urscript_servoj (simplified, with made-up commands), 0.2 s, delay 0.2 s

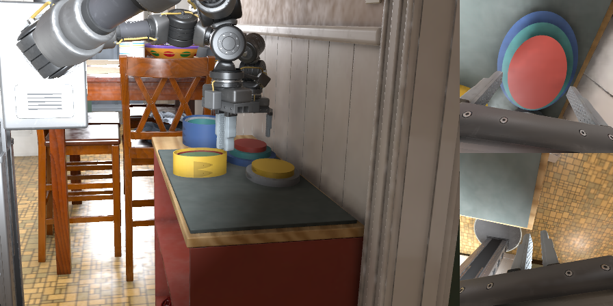R joints 126 48 -121 131 -73 16 -34, 410 -321 206, 0 0 -100, 40 -92 0, 15. L joints 98 21 -118 58 -72 19 36, 654 293 97, 0 0 -100, 100 -4 0, 110. Torso joints 675. Base. Camera 133 -1386 451, 25 94 -23, 97 -25 2
right: servoj([2.1964, 0.8428, -2.1039, 2.2906, -1.2728, 0.2741, -0.5989])
right: rq_move(219)
left: servoj([1.7050, 0.3624, -2.0520, 1.0068, -1.2638, 0.3356, 0.6282])
left: rq_move(1)
set_torso([0.675])
set_base([0.000, 0.000, 0.0000])

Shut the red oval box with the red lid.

right: servoj([2.1958, 0.8417, -2.1037, 2.2894, -1.2727, 0.2746, -0.5988])
left: servoj([1.6860, 0.3621, -2.0527, 0.9979, -1.2487, 0.3277, 0.6247])
set_base([0.000, 0.000, 0.0003])
